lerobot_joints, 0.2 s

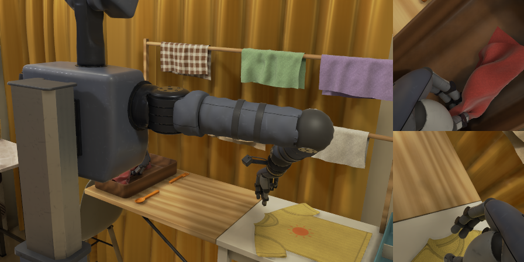R joints 93 86 -123 111 84 -25 -10, 439 -370 113, 0 0 -100, 84 55 0, 30, tips 15 24 125, 23 69 125, 6 69 125, -10 40 66, -22 39 60. L joints 77 31 -110 67 88 -62 -56, 571 270 28, 6 63 -77, 7 77 64, 1, tips 16 -40 123, 23 -55 125, 6 -55 124, -10 -43 56, -22 -42 51. Torso joints 766. Base. Camera -715 -689 680, 86 43 -28, 46 -89 4
{"right_j1.pos": 93.0, "right_j2.pos": 85.7, "right_j3.pos": -123.4, "right_j4.pos": 111.5, "right_j5.pos": 84.4, "right_j6.pos": -24.8, "right_j7.pos": -9.5, "right_grip.pos": 31, "right_thumb_x.pos": 15.3, "right_thumb_y.pos": 24.4, "right_thumb_z.pos": 124.6, "right_index_x.pos": 23.2, "right_index_y.pos": 68.9, "right_index_z.pos": 125.1, "right_middle_x.pos": 6.3, "right_middle_y.pos": 69.5, "right_middle_z.pos": 125.0, "right_ring_x.pos": -9.8, "right_ring_y.pos": 40.3, "right_ring_z.pos": 65.9, "right_little_x.pos": -21.5, "right_little_y.pos": 39.1, "right_little_z.pos": 59.7, "left_j1.pos": 77.3, "left_j2.pos": 30.6, "left_j3.pos": -110.4, "left_j4.pos": 66.7, "left_j5.pos": 87.6, "left_j6.pos": -62.4, "left_j7.pos": -56.2, "left_grip.pos": 1, "left_thumb_x.pos": 16.2, "left_thumb_y.pos": -39.8, "left_thumb_z.pos": 123.1, "left_index_x.pos": 23.4, "left_index_y.pos": -55.2, "left_index_z.pos": 124.9, "left_middle_x.pos": 6.1, "left_middle_y.pos": -55.5, "left_middle_z.pos": 123.9, "left_ring_x.pos": -10.3, "left_ring_y.pos": -43.2, "left_ring_z.pos": 55.9, "left_little_x.pos": -21.9, "left_little_y.pos": -42.2, "left_little_z.pos": 50.6, "t1.pos": 766.3, "forward.pos": 0.0, "left.pos": 0.0, "turn_left.pos": 0.0}

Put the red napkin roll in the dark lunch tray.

{"right_j1.pos": 93.0, "right_j2.pos": 85.7, "right_j3.pos": -123.4, "right_j4.pos": 111.5, "right_j5.pos": 84.4, "right_j6.pos": -24.8, "right_j7.pos": -9.5, "right_grip.pos": 31, "right_thumb_x.pos": 15.4, "right_thumb_y.pos": 24.1, "right_thumb_z.pos": 124.7, "right_index_x.pos": 23.8, "right_index_y.pos": 69.5, "right_index_z.pos": 125.3, "right_middle_x.pos": 6.3, "right_middle_y.pos": 69.7, "right_middle_z.pos": 125.0, "right_ring_x.pos": -9.8, "right_ring_y.pos": 40.3, "right_ring_z.pos": 66.0, "right_little_x.pos": -21.4, "right_little_y.pos": 39.1, "right_little_z.pos": 59.8, "left_j1.pos": 77.1, "left_j2.pos": 30.8, "left_j3.pos": -110.1, "left_j4.pos": 66.6, "left_j5.pos": 88.0, "left_j6.pos": -62.3, "left_j7.pos": -56.9, "left_grip.pos": 0, "left_thumb_x.pos": 17.0, "left_thumb_y.pos": -52.7, "left_thumb_z.pos": 118.1, "left_index_x.pos": 22.5, "left_index_y.pos": -48.6, "left_index_z.pos": 122.0, "left_middle_x.pos": 5.8, "left_middle_y.pos": -50.6, "left_middle_z.pos": 121.4, "left_ring_x.pos": -10.7, "left_ring_y.pos": -43.6, "left_ring_z.pos": 55.4, "left_little_x.pos": -21.5, "left_little_y.pos": -42.2, "left_little_z.pos": 50.6, "t1.pos": 766.3, "forward.pos": 0.0, "left.pos": 0.0, "turn_left.pos": 0.0}
